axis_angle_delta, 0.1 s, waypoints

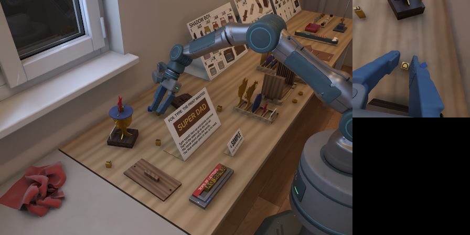R 758 -180 32, 39 46 -80, 75 -67 -2, 28. Base. Camera 472 855 785, 15 -79 -60, -98 -18 -1

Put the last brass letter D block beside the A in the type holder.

position: -0.3 0.4 -0.8; rotation: -0.56 0.01 0.83 0.8
base: 0.1 0.0 0.0
